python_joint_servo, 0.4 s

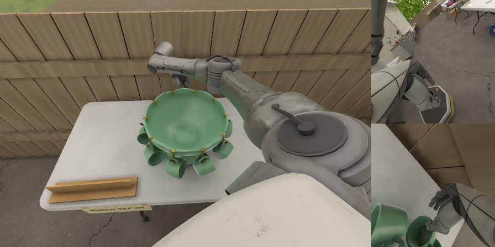R joints 59 43 -61 52 61 -100 50, 658 -464 135, -73 3 -68, 50 -65 -57, 35, tips 14 25 134, 26 76 136, 7 76 135, -11 43 71. L joints 96 69 -90 116 127 -104 -137, 485 300 352, 0 0 -100, 93 -37 0, 21, tips 14 -25 134, 16 -76 135, 7 -47 80, -11 -43 71. Torso joints 773. Base. Head -38 50. Camera 119 -46 726, 50 -39 -77, -61 -79 0
right.servo_j([1.029, 0.755, -1.071, 0.903, 1.070, -1.740, 0.872])
right.gripper.move(0.035)
right.move_thumb(0.014, 0.025, 0.134)
right.move_index(0.026, 0.076, 0.136)
right.move_middle(0.007, 0.076, 0.135)
right.move_ring(-0.011, 0.043, 0.071)
left.servo_j([1.673, 1.199, -1.565, 2.029, 2.224, -1.823, -2.388])
left.gripper.move(0.021)
left.move_thumb(0.014, -0.025, 0.134)
left.move_index(0.016, -0.076, 0.135)
left.move_middle(0.007, -0.047, 0.080)
left.move_ring(-0.011, -0.043, 0.071)
torso.move(0.773)
base.move(0.000, 0.000, 0.000)
head.move(-0.657, 0.878)

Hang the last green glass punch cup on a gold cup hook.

right.servo_j([0.926, 1.017, -0.925, 1.398, 1.049, -1.661, 0.963])
right.move_middle(0.007, 0.077, 0.135)
left.servo_j([1.673, 1.200, -1.565, 2.031, 2.225, -1.823, -2.388])
left.gripper.move(0.020)
left.move_thumb(0.015, -0.024, 0.134)
left.move_ring(-0.011, -0.044, 0.071)
